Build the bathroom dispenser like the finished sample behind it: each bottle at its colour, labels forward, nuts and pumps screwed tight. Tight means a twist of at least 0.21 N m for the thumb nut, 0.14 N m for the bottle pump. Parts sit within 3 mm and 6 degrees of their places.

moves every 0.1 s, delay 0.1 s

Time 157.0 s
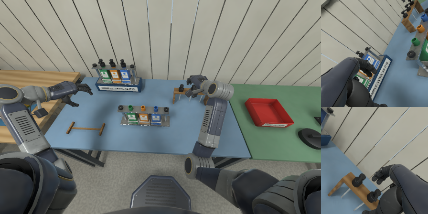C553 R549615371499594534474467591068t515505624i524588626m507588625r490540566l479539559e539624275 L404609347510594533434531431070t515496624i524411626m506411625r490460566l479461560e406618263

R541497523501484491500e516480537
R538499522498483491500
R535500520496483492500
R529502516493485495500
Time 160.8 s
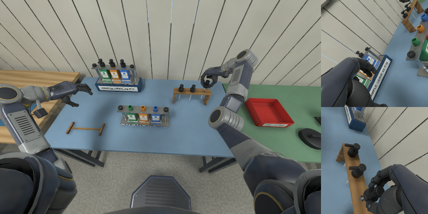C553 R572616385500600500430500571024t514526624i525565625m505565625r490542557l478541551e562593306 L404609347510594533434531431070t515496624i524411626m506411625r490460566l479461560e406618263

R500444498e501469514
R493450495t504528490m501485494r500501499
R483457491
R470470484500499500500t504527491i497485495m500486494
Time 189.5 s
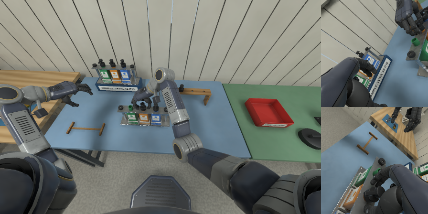C553 R477629348500600500400500506042t515518624i523575626m507576625r490540566l479539560e527612286 L404609347510594533434531431070t515496624i524411626m506411625r490460566l479461560e407618263

Rt500511500i500486499m500488500
Rt500501500i500498499m500495500
Rt501511497i499494498m499496498r500500499l500500499
Rt503525492i498490496m499492495r500500497l500500497
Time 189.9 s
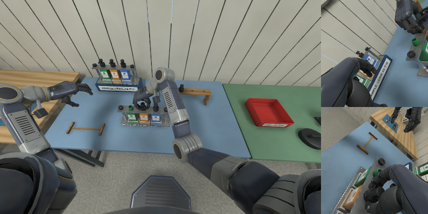C553 R477629348500600500400500506027t515523625i524565625m507566626r490540566l479539559e527612286 L404609347510594533434531431070t515496624i524411626m506411625r490460566l479461560e407618263

Rt504534487i498485495m499487493
Rt503531488r500500497
Rt502524492i498486496m500488496r500500497l501501498
R501499499500502500500t502521493i498487496m500489496l501501498
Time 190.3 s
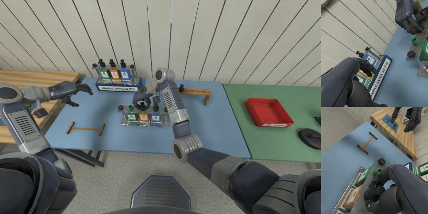C553 R477629348500600500400500506024t515527624i524565625m506566625r490540562l479540556e527612286 L404609347510594533434531431070t515496624i524411626m506411625r490460566l479461560e407618263

R501499499500511500500r500500497l501501498
R501499499500521500500t502522493r500500497l500500498
R501499499500526500500
R501499499500527500500i498488497r500501497l500500498
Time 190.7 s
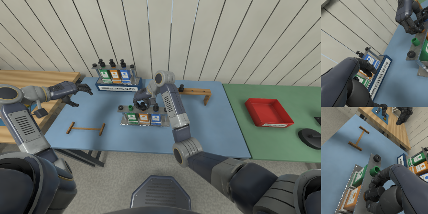C553 R477629348500600500404500528024t514526624i524564625m507567625r491540559l479540554e527614282 L404609347510594533434531431070t515496624i524411626m506411625r490460566l479461560e407618263

R501499499500527500500
R501499499500527500500
R501499499500527500500t507525492i498488496m499486495r499501499l500501499
R502499500500527499500t509528490i498486495m498484494
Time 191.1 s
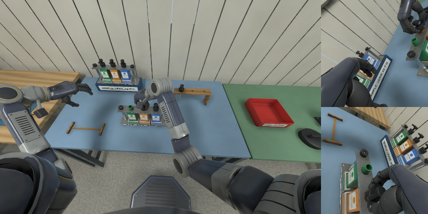C553 R476629348499600500423500564024t510526624i524563625m507567625r491541557l479540552e526619276 L404609347510594533434531431070t515496624i524411626m506411625r490460566l479461560e407618263

R502499500500524499500t511531489i497485495m498483493r499501499l500501499
R502499499500522500500r500501499e492501491
R503499499500519500500t512531488
R503499499500516499500
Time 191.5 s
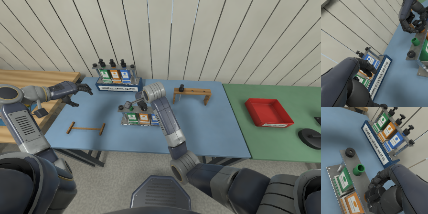C553 R476629348499600500450500587023t510527624i524562625m507567625r490542556l478542551e524620271 L404609347510594533435531431070t515496624i524411626m506411625r490460566l479461560e407618263

R503499500500510499500
Rt515531488m498481492
hold
hold
Rt509517496i499494498m500490497
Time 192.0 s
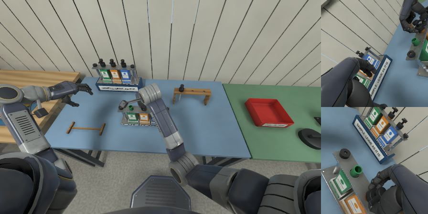C553 R476629348500600500459500591023t509527623i524561625m506568625r490542556l478542551e523621270 L404609347510594533434531431070t515496624i524411626m506411625r490460566l479461560e407618264

R504500500t499500500i500501500m501500500
Rt500499500i500502500m501501500
Rt500498500i499503500m500502500
Rt500497500i499503500m500503500
R502498499t501493500i500509500m499507500r500499502l500499501
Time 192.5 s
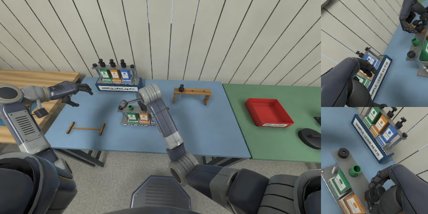C553 R477629348500600500460500592029t509524624i524566626m507571626r490542556l478542551e523621270 L404609347510594533434531431070t515496624i524411626m506411625r490460566l479461560e407618263

R501487498t504486500i500517499m499515499r500497503l500498504
R500473498501500500500t505483500i500522499m499517499r500498506l500499503
R501465498504499502500i499515500m500511500r500499504l501499505
R502463498508498505500t503493500i499506500m500504500r500500503l500500503
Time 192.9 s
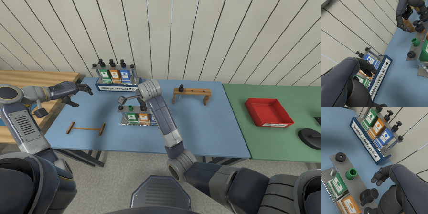C553 R477622348500600502461498592061t513510624i524585625m506586625r490540560l478540554e521619272 L404609347510594533434531431070t515496624i524411626m506411625r490460566l479461560e407618263

R502470497511497508500r500500502l500500503
R505477498513496509500i500499500r500500502l500500502
R515482505514495507500r500500502
R526484513513494505500r500500502
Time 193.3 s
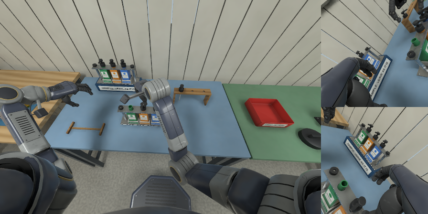C553 R478609349488597519457478588067t515505624i523588625m506588625r490540563l478540558e523620271 L404609347510594533434531431070t515496624i524411626m506411625r490460566l479461560e407618264

R534489521510493502500r500500502l501500501
R540493526507493499500r500500502
R542497527505494496500
R542499527503495495500l500499501
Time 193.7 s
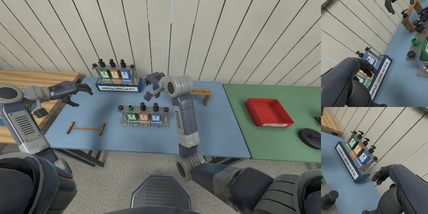C553 R493605359484594531449466579067t515505624i523587625m506588625r490540566l479540559e529622273 L404609347510594533434531431070t515496624i524411626m506411625r490460566l479461560e407618263

R542500527502495495500
R543501527502495495500e509490521
R542503527500494495500
R541507527496494494500
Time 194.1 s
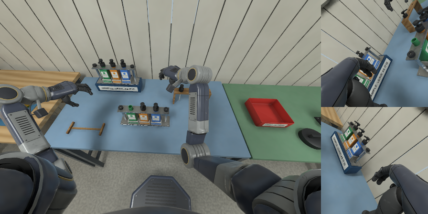C553 R514606373490594531438469573067t515505624i523587625m506588625r490540566l479539560e535617284 L404609347510594533435531431070t515496624i524411626m506411625r490460566l479461560e406618263

R540513527492495494500
R536518526489496494500
R529520521486496495500
R523520516485497496500
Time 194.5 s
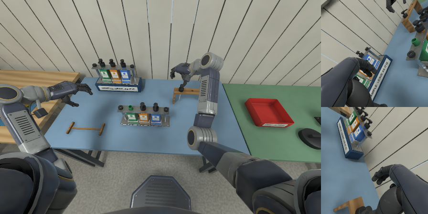C553 R528612383496598517432485572067t515505624i523587625m506588625r490540566l479539560e541610293 L404609347510594533434531431070t515496624i524411626m506411625r490460566l479461560e406618263

R517517511488498496500
R512513507491499497500
R506506503
hold
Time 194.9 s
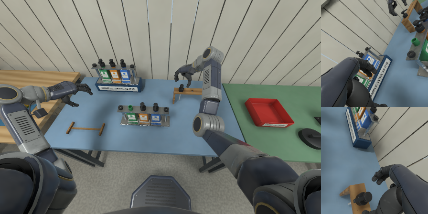C553 R535620387500600500429500571067t515505624i523587625m506588625r490540566l479539560e546600302 L404609347510594533434531431070t515496624i524411626m506411625r490460566l479461560e406618263

hold
R500508499500500500500t500506500i500496500m500496500
R500516499t500514500i500488500m500488500
R501519499i500488500m500488500
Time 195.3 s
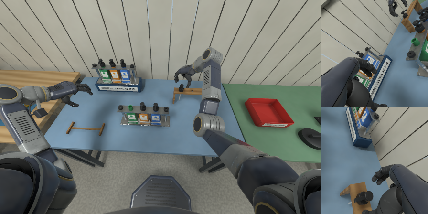C553 R535622387500600500429501571062t515508624i523585625m506586625r490540566l479539560e546600302 L404609347510594533434531431070t515496624i524411626m506411625r490460566l479461560e406618263

R501519499t500512500i500488500m500488500
R501518498t500509500i500488500m500488500
R501517498t500508500i500488500m500488500
R501510499t500509500i500495500m500494500
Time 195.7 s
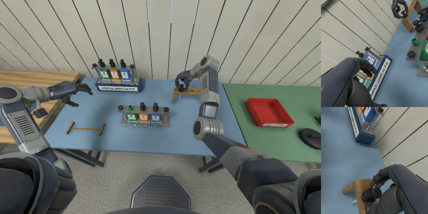C553 R535631387500600500429501571032t515523624i524569626m506569626r490540566l479539560e546604300 L404609347510594533434531431070t515496624i524411626m506411625r490460566l479461560e406618263

Rt500499500i500497500m500499500
Rt501510497i499495498m500495497r500501499l500501499
Rt502521493i499489496m499488495r500500497l501500497
Rt503531489i498485495m499485493
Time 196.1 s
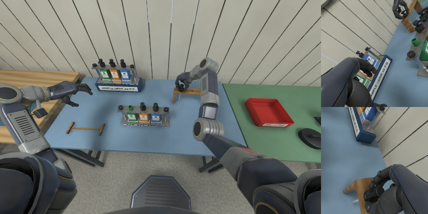C553 R535632387500600500429500571026t515525624i524565625m506566625r490540566l479539559e547604299 L404609347510594533434531431070t515496624i524411626m506411625r490460566l479461560e406618263

Rm499486494r500500497l501500497
Rt503530489i498485495m500485494r500500497l501500497
Rr500500497
Rr500500497l500500498
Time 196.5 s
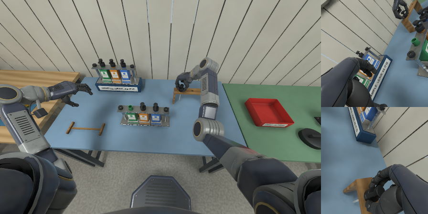C553 R535632387500600500429500571024t515526624i524564625m507566625r490540561l480539555e547604299 L404609347510594533434531431070t515496624i524411626m506411625r490460566l479461560e406618263

Rm499484494r500500497l500500498
hold
Rr500501498l500501498
R501497499
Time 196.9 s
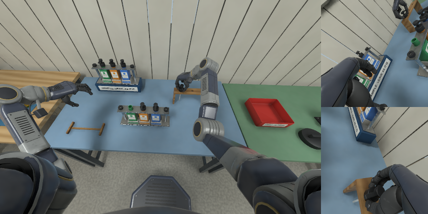C553 R535632387500600500429500571024t515526624i524564625m507566625r491540558l479539553e547604299 L404609347510594533434531431070t515496624i524411626m506411625r490460566l479461560e406618263

R501485499
R501470499r499501499l500501499
R501456499
R500448498
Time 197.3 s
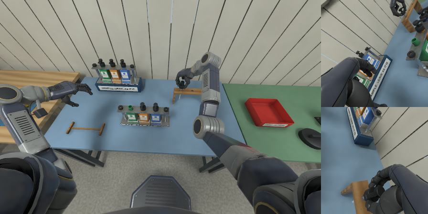C553 R535620387500600500429500571024t516526624i524564625m507566625r490541557l479541552e547600302 L404609347510594533434531431070t515496624i524411626m506411625r490460566l479461560e406618263

R498446497r500501499l500501499
R493450494
R477463487e484487504
R462476479
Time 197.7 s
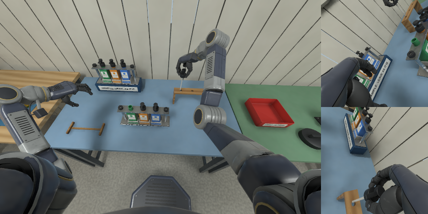C553 R530600385500600500430500571024t516526624i524564625m507566625r490542556l478542551e543592306 L404609347510594533434531431070t515496624i524411626m506411625r490460566l479461560e406618263

R454484475
R453487474
R454490475
R454491475
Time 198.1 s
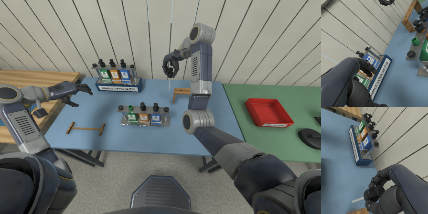C553 R512594376500600500429500571024t516526624i524564625m507566625r490542556l478542551e535594304 L404610347510594533435531431070t515496624i524411626m506411625r490460566l479461560e407618263

R454493474500499500500
R453495474
R453496474
R453497474499499501500
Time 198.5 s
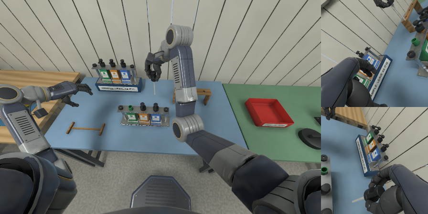C553 R488592364501600500429500570024t516526624i524564625m507566625r490542556l478542551e523596297 L404609347510594533434531431070t515496624i524411626m506411625r490460566l479461560e407618263

R453500475
R454502475
R458506477
R464508480e484503485
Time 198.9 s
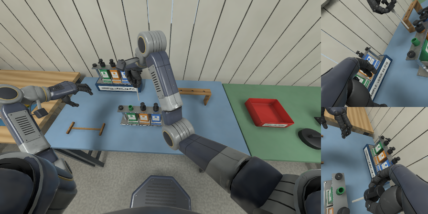C553 R467593353500600499428501570024t516526624i524564625m507566625r490542556l478542551e515597292 L404609347510594533434531431070t515496624i524411626m506411625r490460566l479461560e407618263

R475507485
R485505490
R494503495
R499500498
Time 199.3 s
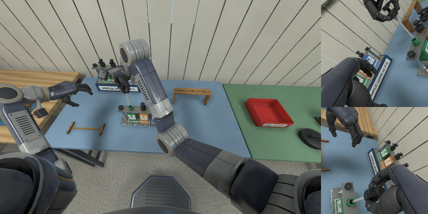C553 R459596349500600499428501570024t516526624i524564625m507566625r490542556l478542551e511598288 L404609347510594533434531431070t515496624i524411626m506411625r490460566l479461560e407618263

R501499499
hold
R501500499501500500500
R501505499502501499500
R501512499503501499500
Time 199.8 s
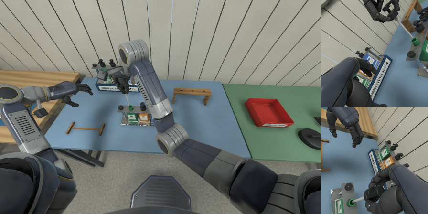C553 R459596349500600500429500570024t516526624i524564625m507566625r490542556l478542551e511598288 L404609347510594533434531431070t515496624i524411626m506411625r490460566l479461560e407618263

R501519498
R501525498
R501533499
R501539499
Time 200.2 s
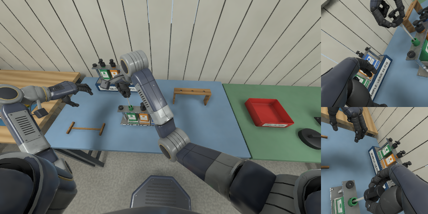C553 R459604349501600502429499570024t516526624i524564625m507566625r490542556l478542551e513603285 L404609347510594533434531431070t515496624i524411626m506411625r490460566l479461560e407618263

R502538499
R502533499
R501523499
R501514499
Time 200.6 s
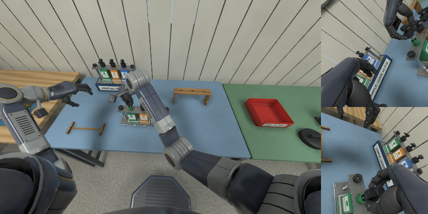C553 R459622349501600502429500570024t516526624i524564625m507566625r490542556l478542551e519612280 L404609347510594533434531431070t515496624i524411626m506411625r490460566l479461560e407618263

R501509499
R501508499
R501508499
R501508499
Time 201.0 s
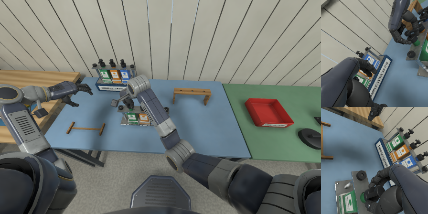C553 R459626349501600502429499570024t516526624i524564625m507566625r490542556l478542551e519613279 L404609347510594533434531431070t515496624i524411626m506411625r490460566l479461560e407618263

R501504499
hold
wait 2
Rt501516496i498492498m500492497
Rt500501500i500500501m500499500
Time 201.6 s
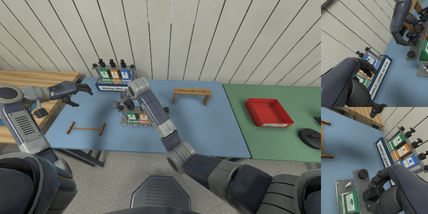C553 R459628350501600502429499570025t515525624i524565625m507566625r490542556l478542551e520614278 L404609347510594533434531431070t515496624i524411626m506411625r490460566l479461560e407618264

Rt500499500i500502500m500501500
R501501499t500498500i500503500m500503500
Rt500497499i500504499m500504499
Rt500493500i500508500m500509500r500499502l500499501
Rt500492500i500509500m500509500r500497503l501497503
Rt500495500r500499506l501498505
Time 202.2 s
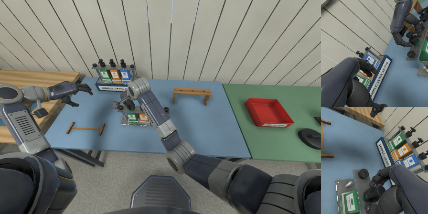C553 R459629349501600502429499570038t515520624i524572625m507573625r490541557l478541551e520614278 L404610347510594533434531431070t515496624i524411626m506411625r490460566l479461560e407618263

Rt500498500l500499503
Rr500500504l500500502
R501496499t500500501i499501500r500500502l500500502
R501492499r500500502
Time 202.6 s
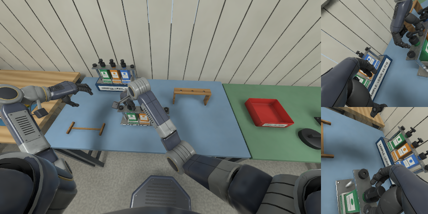C553 R459629349501600502429499570046t515516624i524577625m507577625r490540562l478539555e520614278 L404609347510594533434531431070t515496624i524411626m506411625r490460566l479461560e407618263

R501486500r500500502
R500482501498500501500r500500502l500500502
R495484498498499501500r500500502
R487492493499497501500
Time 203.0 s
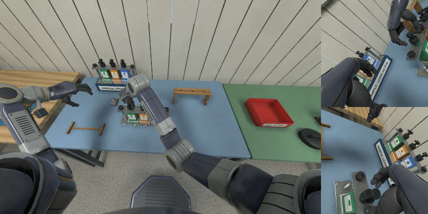C553 R458623350501600501429500570046t515516625i523577625m507578625r490540565l478539557e519612280 L404609347510594533434531431070t515496624i524411626m506411625r490460566l479461560e407618263

R480498492500495500500l501500501
R478500498500494500500
R480499506500494500500
R485499513500494500500
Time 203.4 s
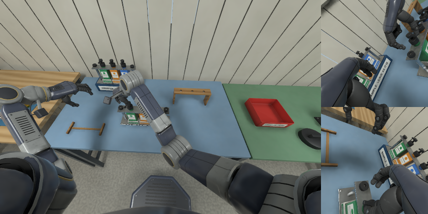C553 R450622348500600500424500566048t514515625i523577625m507578625r490540566l479539559e515608282 L404609347510594533434531431070t515496624i524411626m506411625r490460566l479461560e407618263

R492499518500494501500t501503499
R500499520501495501500
R508500518501495501500t500504499
R515500514500494500500t499503500
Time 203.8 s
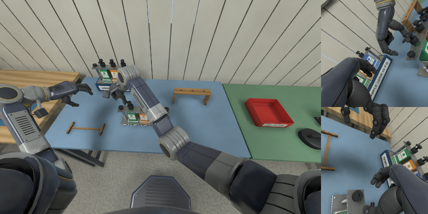C553 R446622356500600500419500559047t516515624i523577625m507578625r490540566l479539559e513601287 L404610347510594533435531431070t515496624i524411626m506411625r490460566l479461560e407618263

R520499508500494500500t498502500
R522499500500494501500
R521500492500494500500t497498500
R519500485500494500500
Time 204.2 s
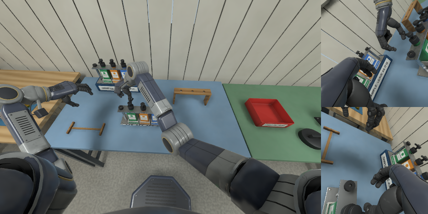C553 R453622359500600500414500551043t516520624i523577625m507578625r490540566l479539559e517601290 L404610347510594533434531431070t515496624i524411626m506411625r490460566l479461560e407618263

R512501478500494500500t498496501
R504501475500494500500t499495501
R495500475500494500500t501496501e496507490
R488500479500494500500t502497500
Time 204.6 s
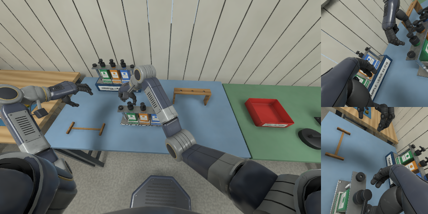C553 R458622350500600500409500542046t512517624i523577625m507578625r490540566l479539559e519608284 L404609347510594533434531431070t515496624i524411626m506411625r490460566l479461560e407618263

R483499485500495500500
R479499491500495500500t503499500
R479499500500494500500t503501500
R481499508500494500500t503502500
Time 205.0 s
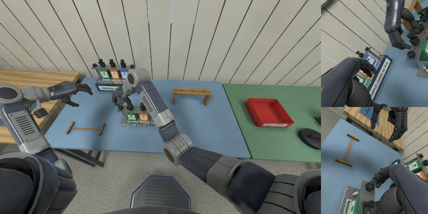C553 R451622345500600500406500535050t513513624i523577625m507578625r490540566l479539559e516607284 L404609347510594533434531431070t515496624i524411626m506411625r490460566l479461560e407618263

R486499514500495500500t503504500
R493499518500495500500
R502499519500494501500t500505500
R510499518501494501500t498505499
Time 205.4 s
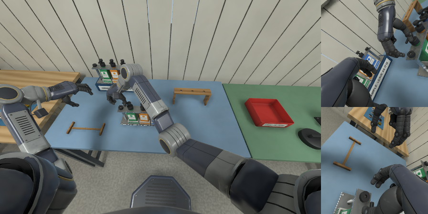C553 R445622351501600500404501527049t518514625i523577625m507578625r490540566l479539559e513598290 L404609347510594533435531431070t515496624i524411626m506411625r490460566l479461560e407618263

R517500514501494500500
R521500507500494500500t496501500
R523500498500495501500t496499500
R522500490500495501500t497497500
